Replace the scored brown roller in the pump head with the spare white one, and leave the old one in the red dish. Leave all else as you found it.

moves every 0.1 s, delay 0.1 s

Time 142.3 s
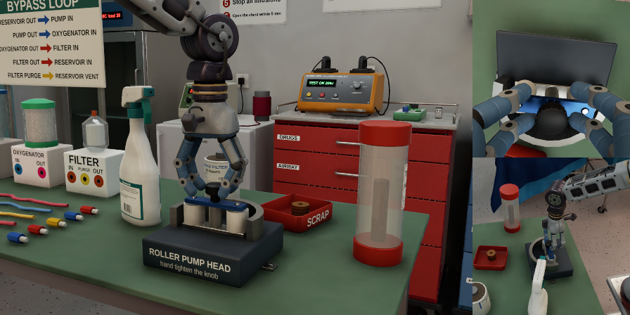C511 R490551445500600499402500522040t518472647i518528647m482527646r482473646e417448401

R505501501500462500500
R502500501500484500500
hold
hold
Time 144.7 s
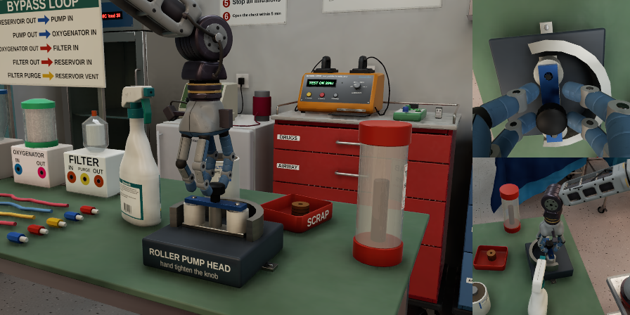C511 R487552452501600499560501580023t518480646i518520647m482523648r482477648e417448404

R509500503501561500500m500489497r500510497
R509500502500561500500r500511497
R509500500500561500500m500488496r500511496
R509500498500561499500r500512496
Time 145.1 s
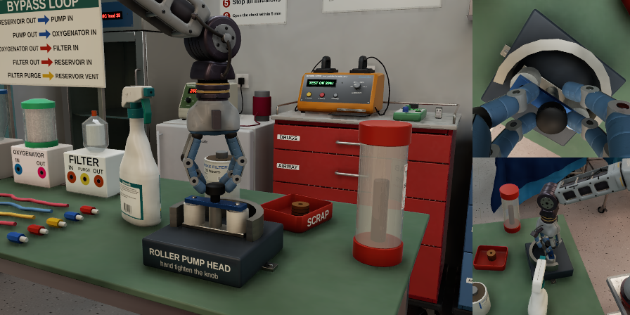C511 R491552453500600499600500507023t518480646i518520647m482523648r482477648e420449405

R508500496500561499500m500487496
R507500495500561500500m500487496r500513496
R506500494500561500500
R505500492500561499500m500486495r500514495
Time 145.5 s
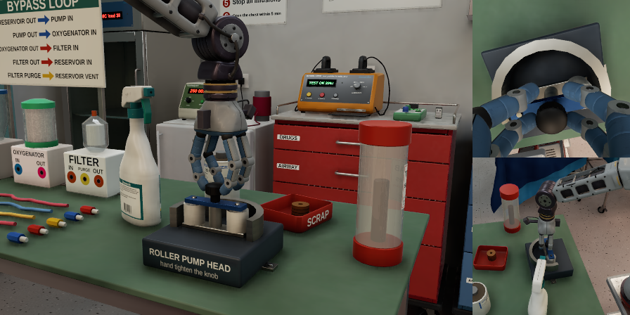C511 R494552452500600499571499429023t518480646i518520647m482523647r482477647e422450406

R504500492500561499500
R501500491500561500500m500485495r500515495
R499500491500561500500r500516495
R496500491500559500500m500484495
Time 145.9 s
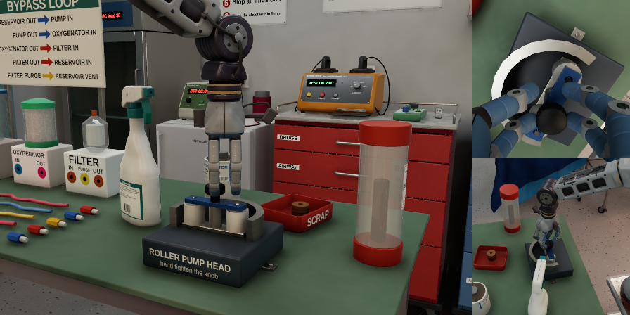C511 R495552449500600499493499400023t518480646i518520647m482523647r482477647e422450405

R496500493500551499500r500516495
R497500495500540500500m500483495r500517495
R499500497500523500500
R499500499m500483494r500518494
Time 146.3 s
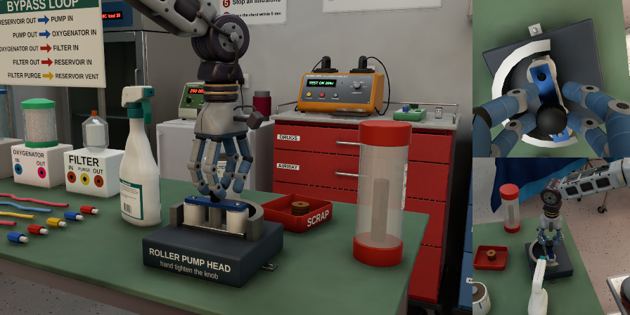C511 R494552446500600499429500429023t518480646i518520647m482522647r482477647e420449403

Rm500482494r500518494
Rr500519494
Rt500498500i500502500m500483494r500517494
Rt500494500i500506500m500487495r500513495
Rt500491500i500509500m500491495r500509495
